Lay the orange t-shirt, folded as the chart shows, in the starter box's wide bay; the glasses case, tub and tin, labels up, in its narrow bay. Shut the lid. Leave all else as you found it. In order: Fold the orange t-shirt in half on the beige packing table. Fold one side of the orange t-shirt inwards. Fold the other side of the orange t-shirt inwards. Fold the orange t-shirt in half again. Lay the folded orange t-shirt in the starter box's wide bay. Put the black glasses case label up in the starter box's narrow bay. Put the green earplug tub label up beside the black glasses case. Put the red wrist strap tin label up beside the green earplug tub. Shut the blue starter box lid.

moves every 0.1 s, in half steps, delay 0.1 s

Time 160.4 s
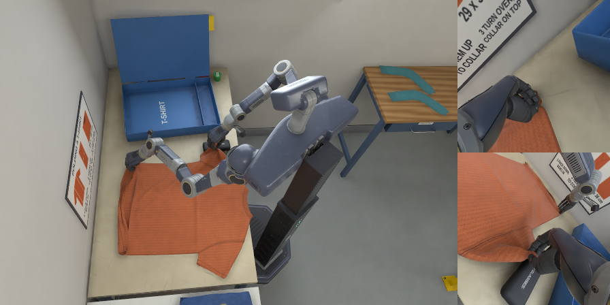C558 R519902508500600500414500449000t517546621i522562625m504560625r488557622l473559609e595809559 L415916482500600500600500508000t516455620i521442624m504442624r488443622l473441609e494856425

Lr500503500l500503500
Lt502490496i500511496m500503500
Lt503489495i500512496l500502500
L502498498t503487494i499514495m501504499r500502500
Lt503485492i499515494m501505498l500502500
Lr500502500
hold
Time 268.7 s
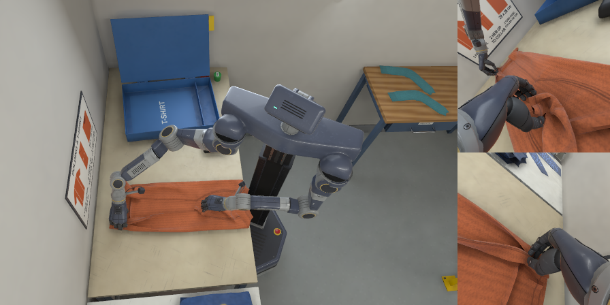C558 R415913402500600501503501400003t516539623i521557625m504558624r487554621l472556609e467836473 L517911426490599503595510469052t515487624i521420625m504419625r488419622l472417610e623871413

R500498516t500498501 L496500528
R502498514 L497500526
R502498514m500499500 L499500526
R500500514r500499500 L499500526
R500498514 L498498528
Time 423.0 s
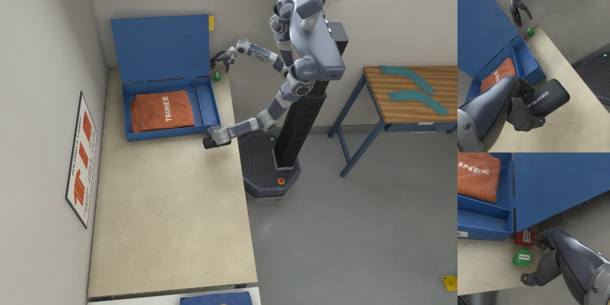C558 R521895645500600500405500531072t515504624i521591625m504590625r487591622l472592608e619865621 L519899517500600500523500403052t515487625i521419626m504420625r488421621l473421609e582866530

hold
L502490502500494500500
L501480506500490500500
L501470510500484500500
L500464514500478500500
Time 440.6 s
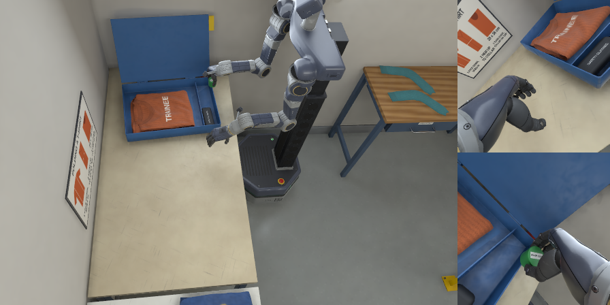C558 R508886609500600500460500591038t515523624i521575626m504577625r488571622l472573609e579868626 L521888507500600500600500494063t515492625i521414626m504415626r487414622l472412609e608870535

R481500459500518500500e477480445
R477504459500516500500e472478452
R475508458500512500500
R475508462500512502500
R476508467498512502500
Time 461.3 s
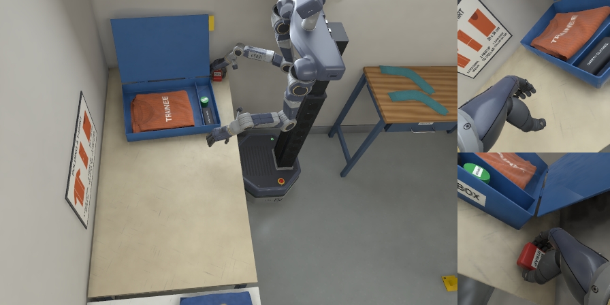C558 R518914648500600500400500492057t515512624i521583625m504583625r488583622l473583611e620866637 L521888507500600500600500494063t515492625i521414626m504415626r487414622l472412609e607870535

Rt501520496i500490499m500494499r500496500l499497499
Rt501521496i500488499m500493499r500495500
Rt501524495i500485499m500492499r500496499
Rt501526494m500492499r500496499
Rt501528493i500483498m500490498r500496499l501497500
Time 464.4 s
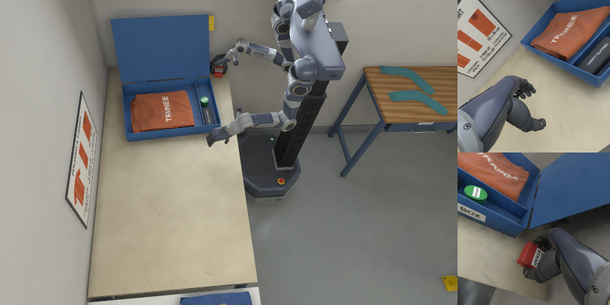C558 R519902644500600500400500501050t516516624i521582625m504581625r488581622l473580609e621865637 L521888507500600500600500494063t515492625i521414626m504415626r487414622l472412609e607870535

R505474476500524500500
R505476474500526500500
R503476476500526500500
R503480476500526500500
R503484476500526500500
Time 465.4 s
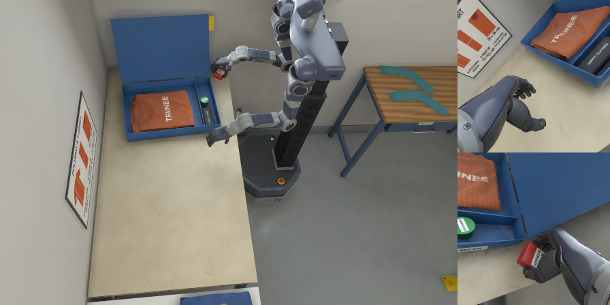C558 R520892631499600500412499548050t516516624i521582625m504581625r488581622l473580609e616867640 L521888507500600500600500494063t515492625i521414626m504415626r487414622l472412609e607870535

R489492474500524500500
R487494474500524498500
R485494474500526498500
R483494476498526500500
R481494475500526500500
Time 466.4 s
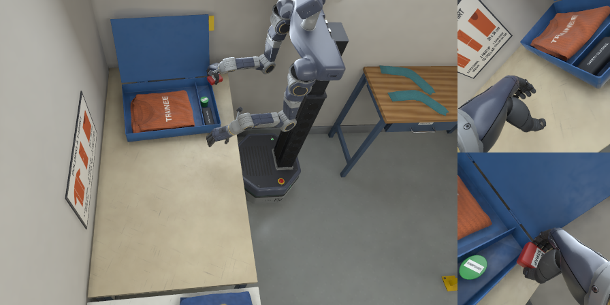C558 R510890617500600501445499583050t515516624i521582625m504581625r488581622l473580609e586870636 L521888507500600500600500494063t515492625i521414626m504415626r487414622l472412609e608870535

R470502482500524500500
R466504481498524500500
R464508483498524500500
R464508485500522500500
R465508487500520500500
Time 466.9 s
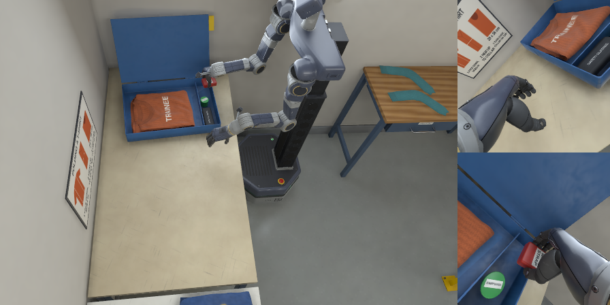C558 R501892612500600500465500594050t515516624i521581625m504581625r488581622l473580609e572867631 L521888507500600500600500494063t515492625i521414626m504415626r487414622l472412609e608870535

R471506490500516500500
R481504493500510500500
R492500497
R500498500500502502500t500529493l500497501
hold
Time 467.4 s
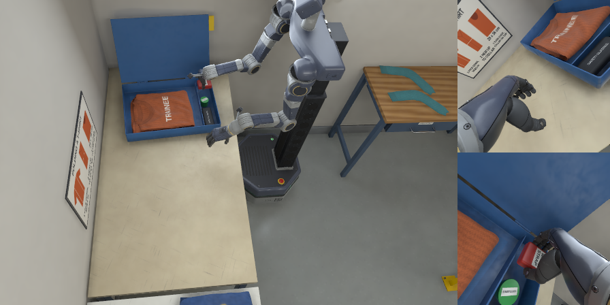C558 R495893610500600501475500597050t515516624i521581625m504581625r488581622l473580609e564863626 L521888507500600500600500494063t515492625i521414626m504415626r487414622l472412609e608870535

hold
R502502502l500499500
R502504502
R502506502
R502508500
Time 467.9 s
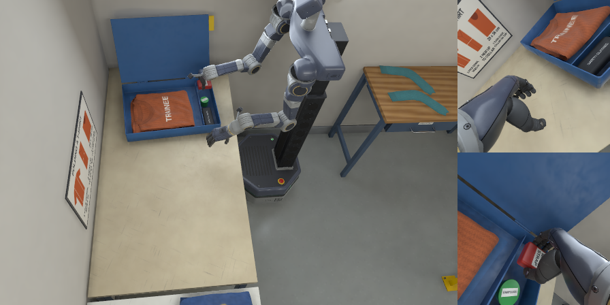C558 R495894610500600501476499597050t515516624i521581625m504581625r488581622l472580609e564864626 L521888507500600500600500494063t515492625i521414626m504415626r487414622l472412609e608870535

R504510501
R504512501
R502512502
R502510502
R502510500t501530493m500491498
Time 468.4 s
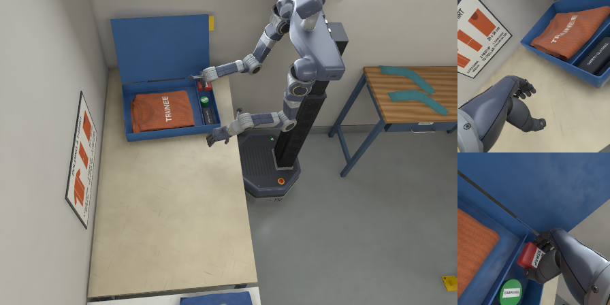C558 R495897610500600501476499597050t515516624i521581625m504581625r488581622l472580609e565864627 L521888507500600500600500494063t515492625i521414626m504415626r487414622l472412609e608870535

R502512500
R502512500
R502510502
R502510502
R502512502
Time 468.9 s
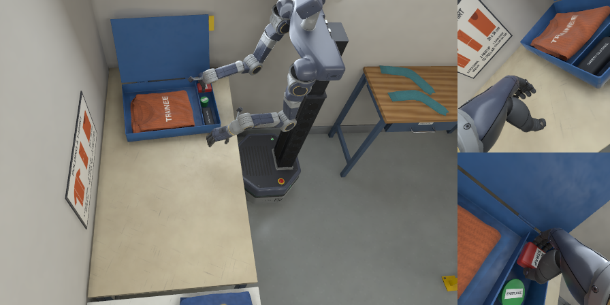C558 R495901610500600501476499597050t515516624i521581625m504581625r488581622l472580609e566864627 L521888507500600500600500494063t515492625i521414626m504415626r487414622l472412609e608870535

R502512500
R502510500
R502506500
R502504500
hold
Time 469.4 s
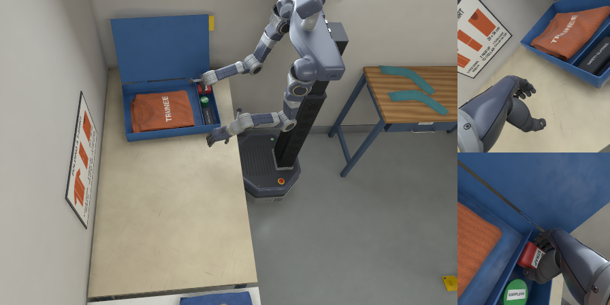C558 R495904610500600501476499597050t515516624i521581625m504581625r488581622l472580609e566865627 L521888507500600500600500494063t515492625i521414626m504415626r487414622l472412609e608870535

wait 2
R502500502
R502504502
R502510502
R502514500
R502518500
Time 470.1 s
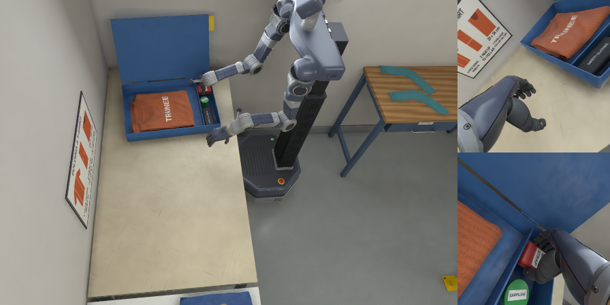C558 R495905610500600501476499597050t515516624i521581625m504581625r488581622l472580609e567865627 L521888507500600500600500494063t515492625i521414626m504415626r487414622l472412609e608870535

R502518500
R502518500
R502518500t502530493r500496500l501499500
R502518500
R502516502
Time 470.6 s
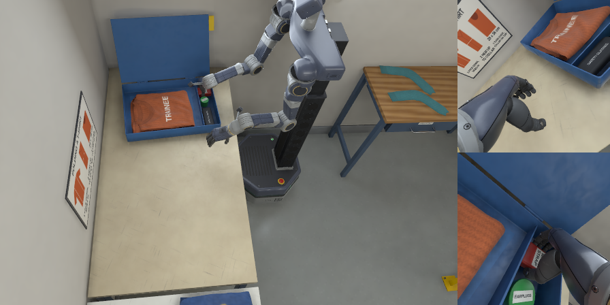C558 R495911610500600501476499597050t515516624i521581625m504581625r488581622l473580609e567865627 L521888507500600500600500494063t515492625i521414626m504415626r487414622l472412609e608870535

R502510502
R502506500
R502504500
hold
hold
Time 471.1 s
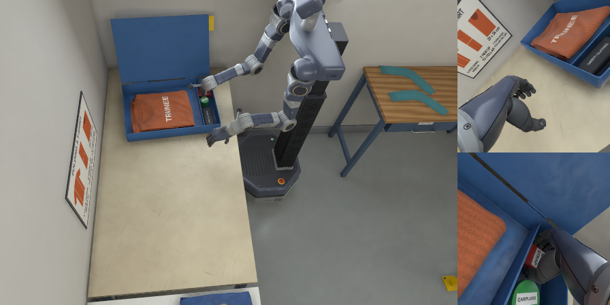C558 R495914610500600501476499597050t516516624i521581625m504581625r488581622l473580609e567865627 L521888507500600500600500494063t515492625i521414626m504415626r487414622l472412609e608870535

hold
hold
R502502500
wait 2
Rt500515497i500492499m500496499r500498500
Rt499500500i500499500m500499500r500499500l499500500
Rt500498500i500501500m500501500r500502500l500502500
R502502500t500498500i500503500m500503500r500503500
R502502500t500497500i500504500m500504500r500504500l501504500
Rt500492500i500506500m500506500r500505500l500506500
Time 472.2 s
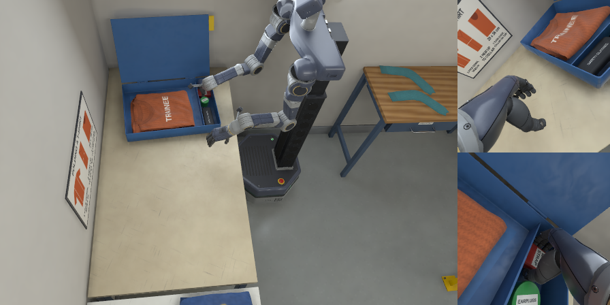C558 R495914610500600501476499597055t516513624i521584625m504583625r488583622l473582609e567865627 L521888507500600500600500494063t515492625i521414626m504415626r487414622l472412609e608870535

Rt500493500i500503500m500503500r500502500
Rt500497500i500499500m500499500
Rm500498500
hold
hold
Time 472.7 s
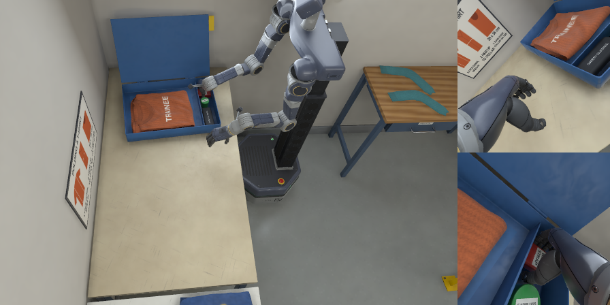C558 R495914610500600501476499597064t515507624i521586625m504586625r488586622l473588609e567865627 L521888507500600500600500494063t515492625i521414626m504415626r487414622l472412609e608870535

hold
R502494500
R502486502
R502478502
R502474502
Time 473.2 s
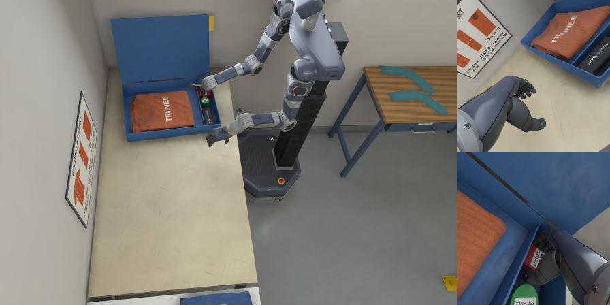C558 R495912610500600501476499597063t515508624i521586625m504586625r488586622l473588609e567865627 L521888507500600500600500494063t515492625i521414626m504415626r487414622l472412609e608870535

R500468500
R502466502
R502466502
R502466500
R500466500
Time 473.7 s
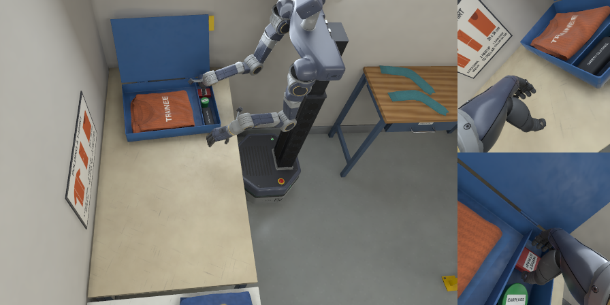C558 R495904610500600500476499597063t515508624i521586625m504586625r488586622l473588609e567865627 L521888507500600500600500494063t515492625i521414626m504415626r487414622l472412609e608870535

R502466500
R502466500
R502466500
R502468500
R502470500
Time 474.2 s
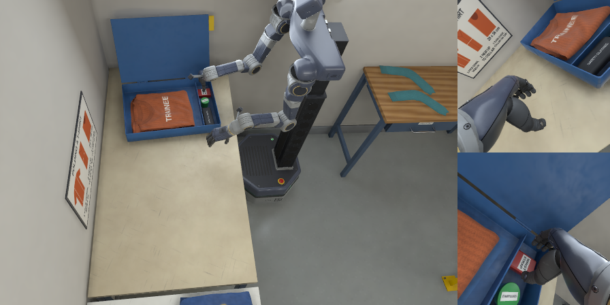C558 R495895610500600500476499597063t515508624i521586625m504586625r488586622l473588609e565864626 L521888507500600500600500494063t515492625i521414626m504415626r487414622l472412609e608870535

R502476500
R502484500
hold
hold
R502498500
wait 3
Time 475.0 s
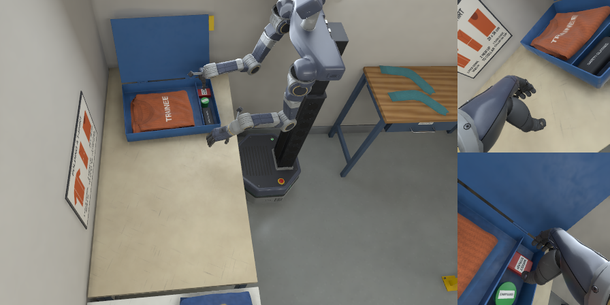C558 R495890610500600501476499597063t515508624i521586625m504586625r488586622l473588609e563863626 L521888507500600500600500494063t515492625i521414626m504415626r487414622l472412609e608870535

B498503500
B491512500
B481524499
B472534499
B467541499
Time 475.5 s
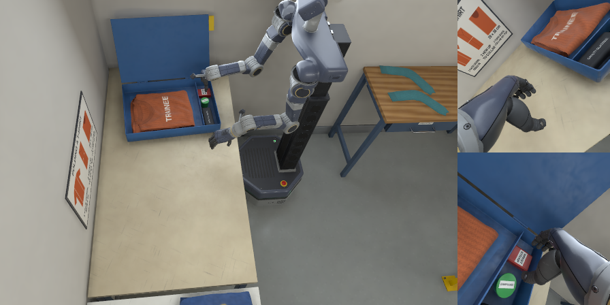C558 R501891605500600500476500597063t515508624i521586625m504586625r488586622l473588609e568863621 L526888502500600499600500494063t515492625i521414626m504415626r487414622l472412609e612870530

B466544499
B467542499
B472535500
B480525500
B490513500
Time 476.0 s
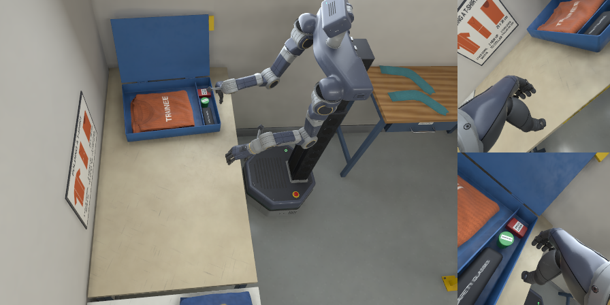C558 R522890584499600501476499597063t515508624i521586625m504586625r488586622l473588609e588863602 L546888481499600500600501494063t515492625i521414626m504415626r487414622l472412609e632870511

hold
hold
hold
R504498499
hold
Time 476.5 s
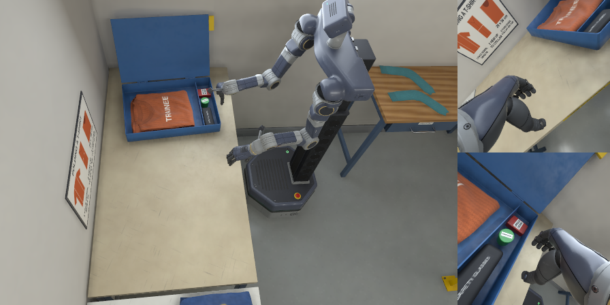C558 R522891584500600500476500597063t515508624i521586625m504586625r488586622l473588609e590863599 L547888481500600500600500494063t515492625i521414626m504415626r487414622l472412609e634870508

hold
hold
hold
hold
R502498502t500501500i500499500m500499500
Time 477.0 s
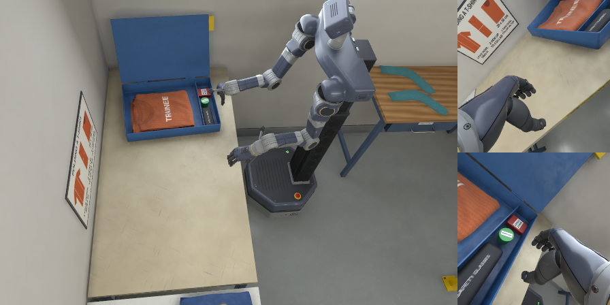C558 R523890583500600501476499597063t515508624i521586625m504586625r488586622l473588609e591863599 L547888480500600500600500494063t515492625i521414626m504415626r487414622l472412609e635870508

R507488509499502504500e511504495
R510478519499504510500r500499499l500499500e521508495
R512468530498506514500t500506500i500497500m500499500e528510500
R513458540498508518500t499502500i500498500m500498500r500498500l500498500e528512504
R516450546497510522500t500504500i500497500
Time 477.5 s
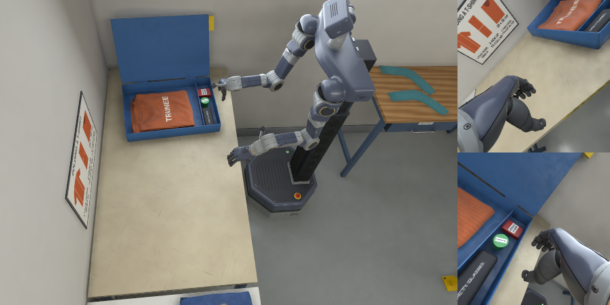C558 R524885588492600499480499598058t516511624i521584625m504585625r488585621l473587609e595865598 L548888480500600500600500494063t515492625i521414626m504415626r487414622l472412609e635870508

R516448550497512524500t499500500m500498500r500498500l500498500
R513448552497512524500t500504500i500498500m500499500r500498500
R511450554497512524500t500499500i500499500r500498500l500498500
R509452554497512524500t500504500i500497500m500499500
R507452553497512524500t500501500i500498500m500497500r500498500l500498500
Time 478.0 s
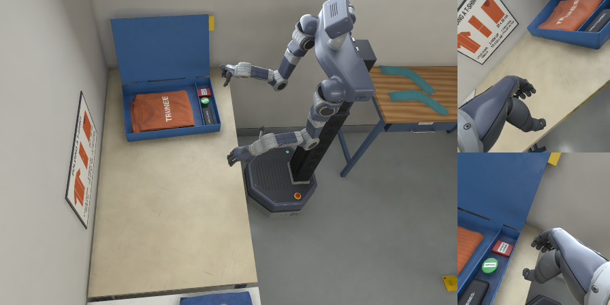C558 R526871602470595498491499600054t515513624i521581625m504583625r488582622l473584609e601868602 L548888480500600500600500494063t515492625i521414626m504415626r487414622l472412609e634871508

R505452553497510524500t500504500i500498500m500499500
R505454555497510524500t500501500m500497500r500497500l500498500
R505456555497512524500t500503500i500498500m500499500r500498500
R503458555497512524500t500501500m500497500r500498500l500498500
R501458557497512526500t500503500i500498500m500499500
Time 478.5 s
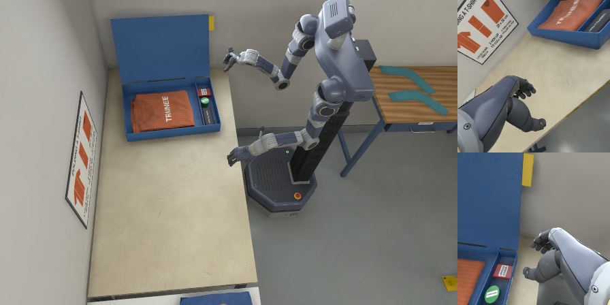C558 R526858617449586499501502600047t515517624i521578625m504580625r488579622l473581609e605869605 L547888480500600500600500494063t515492625i521414626m504415626r487414622l472412609e634871508

R499460556497512526500t500501500i500498500m500497500r500498500l500498500
R499462556497512524500t500503500i500498500m500499500
R497462556497512524500t500501500i500498500m500497500r500497500l500498500
R492462558497512526500t500504500i500498500m500499500
R490462559497512526500t500501500i500498500m500497500r500497500l500497500
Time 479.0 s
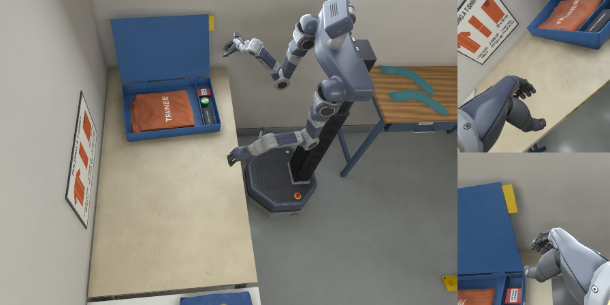C558 R524847632431572503511507599042t515519625i521575625m504576625r488576622l473578609e606869607 L547888480500600500600500494063t515492625i521414626m504415626r487414622l472412609e634871508

R490464559497512526500t500504500i500498500m500499500
R488466559497512526500t499500500i500498500m500497500r500498500l500497500
R486468559497512526500t500504500i500498500m500499500
R484468558497512526500t499500500m500497500r500498500l500498500
R484470558499512524500t500504499i500498500m500499500
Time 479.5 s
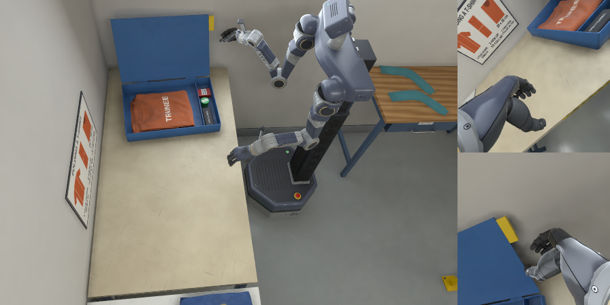C558 R519837649416554509519514597035t515523625i521572625m504574625r488573622l473575609e604869608 L547888480500600500600500494063t515492625i521414626m504415626r487414622l472412609e634871508

R485474553497510522500t500500499i501500500
R489482541498508516500t500499500i500499500m500499500
R494486529498506512500
R498492514
R501496504500502502500
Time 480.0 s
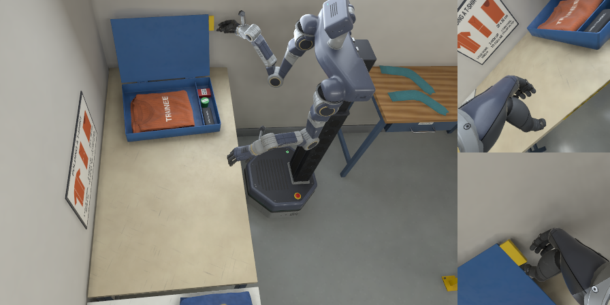C558 R515831660410541514523520595034t515523624i521571625m504572625r488572622l473574609e600868609 L547888481500600500600500494063t515492625i521414626m504415626r487414622l472412609e634871508

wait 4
R502500498
hold
hold
hold
R500500502
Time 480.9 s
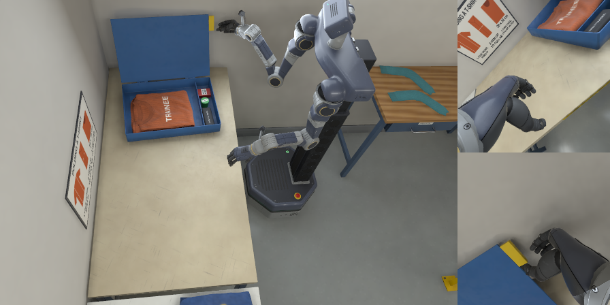C558 R515831660410541514524520595034t515522624i521571625m504571625r488572622l473574609e600867609 L547888480500600500600500494063t515492625i521414626m504415626r487414622l472412609e634871508

R495500505500502500500t500501500r500499500l500499500
R489500509m500499500
R485500508498502498500m499500500r500499500
R481500506498504498500t501505499i500497500m500499500
R479500503t500501500i500499500
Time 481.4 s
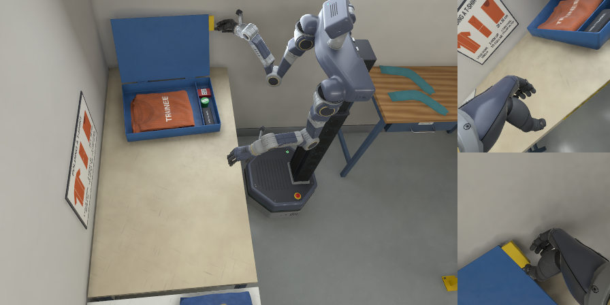C558 R512832662411542516526520594033t515523624i521571625m504571625r488571622l473573609e597867609 L547888480500600500600500494063t515492625i521414626m504415626r487414622l472412609e634871508

R480500501500502500500
R480498499
R480498499t500499500
R480498499
R484498498
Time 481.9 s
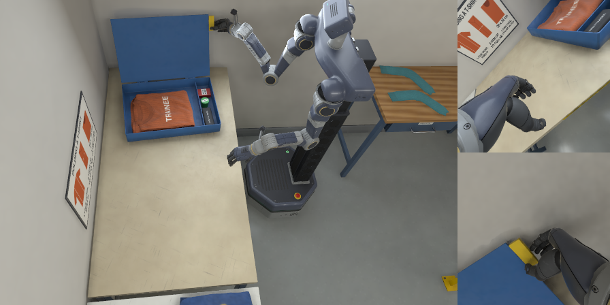C558 R506832662411542517527520594031t515524624i521570625m504570625r488571622l473573609e592865609 L547888480500600500600500494063t515492625i521414626m504415626r487414622l472412609e634871508

R490498497
hold
R502498500
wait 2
Rt500504500i500495500m500495500r500495500l500495500
hold
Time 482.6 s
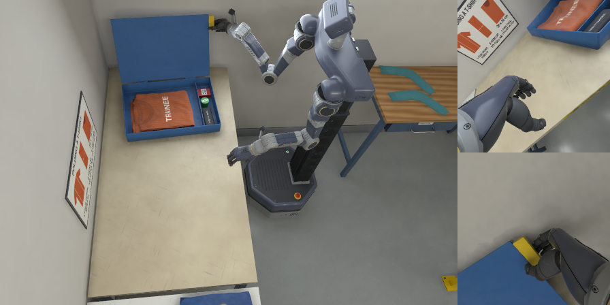C558 R504832662411542517527520594031t515524624i521569625m504570625r488571622l473573609e590864609 L547888480500600500600500494063t515492625i521414626m504415626r487414622l472412609e635871508

Rt500504500i500495500m500495500r500495500l500495500
Rt500504500i500495500m500495500r500495500l500495500
Ri500495500m500495500r500495500l500495500
Rt500504500i500495500m500495500r500495500l500495500
Rt500504500i500495500m500495500r500495500l500495500
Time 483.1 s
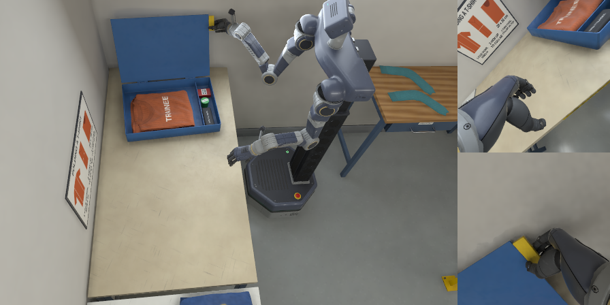C558 R504832662411542517527520594016t515530624i521561625m504561625r488562622l473564609e590864609 L547888480500600500600500494063t515492625i521414626m504415626r487414622l472412609e635871508

Rt500504500i500495500m500495500r500495500l500495500
Rt500504500i500499500m500495500r500500499l500495500
Rt500501499i500498499m500499499r500499499l500494500
Rt500506498i500496498r500498499
Rt501510497i500494498m500498498r500499500
